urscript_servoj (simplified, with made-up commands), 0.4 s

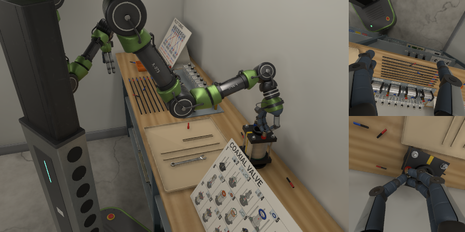R joints 35 22 87 -37 -94 -116, 484 -581 1074, 1 2 -100, 29 96 2, 0, tips 0 -8 145, 12 10 147, -12 7 147. L joints 7 -6 131 -34 -99 -135, 415 319 1123, 0 0 -100, 42 91 0, 126, tips 0 75 145, 12 -74 147, -12 -74 147. Torso joints 817. Base. Camera -517 -900 1780, 65 52 -55, 63 -78 1
right: servoj([0.6124, 0.3870, 1.5125, -0.6412, -1.6321, -2.0181])
right: rq_move(255)
right: set_thumb([0.000, -0.008, 0.145])
right: set_index([0.012, 0.010, 0.147])
right: set_middle([-0.012, 0.007, 0.147])
left: servoj([0.1170, -0.0987, 2.2787, -0.5862, -1.7302, -2.3539])
left: rq_move(0)
left: set_thumb([0.000, 0.075, 0.145])
left: set_index([0.012, -0.074, 0.147])
left: set_middle([-0.012, -0.074, 0.147])
set_torso([0.817])
set_base([0.000, 0.000, 0.0000])

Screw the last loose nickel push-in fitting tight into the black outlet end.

right: servoj([0.6465, 0.3079, 1.5921, -0.4373, -1.3550, -2.4582])
right: set_thumb([0.000, -0.009, 0.146])
right: set_index([0.012, 0.009, 0.147])
right: set_middle([-0.012, 0.007, 0.146])
left: servoj([0.1147, -0.0958, 2.2740, -0.5877, -1.7306, -2.3522])
set_base([0.000, 0.000, 0.0006])
